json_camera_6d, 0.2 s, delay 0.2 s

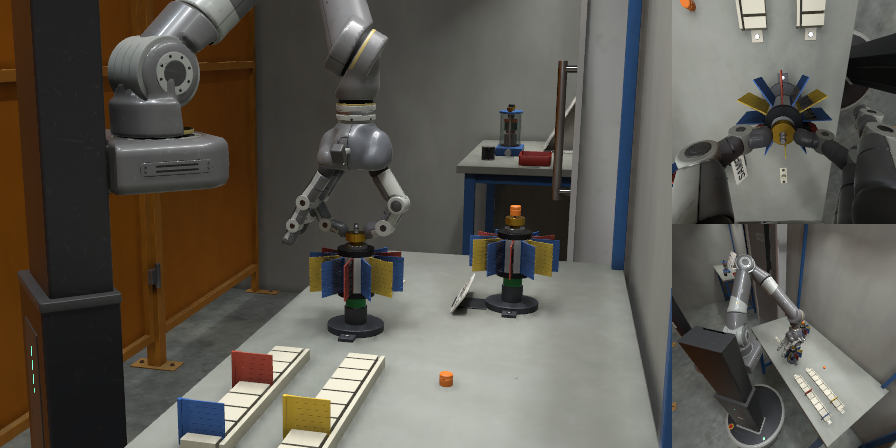R 30 17 1354, 0 98 20, -94 -7 34, 24, tips 0 -26 157, 30 98 176, 0 22 160, -30 108 171. Base. Camera 1296, 0 -98 -20
{"arm": {"position": [0.030, 0.017, 1.354], "rotation": [-0.346, 0.184, -0.920, -0.938, -0.065, 0.339], "gripper": 0.024, "thumb": [0.000, -0.026, 0.157], "index": [0.030, 0.098, 0.176], "middle": [0.000, 0.022, 0.160], "ring": [-0.030, 0.108, 0.171]}, "base": [0.000, 0.000, 0.000]}

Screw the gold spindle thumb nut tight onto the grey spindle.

{"arm": {"position": [0.031, 0.017, 1.355], "rotation": [-0.943, 0.064, -0.327, -0.334, -0.188, 0.924], "gripper": 0.009, "thumb": [0.000, -0.012, 0.150], "index": [0.030, 0.098, 0.176], "middle": [0.000, -0.003, 0.146], "ring": [-0.030, 0.108, 0.171]}, "base": [0.000, 0.000, 0.000]}
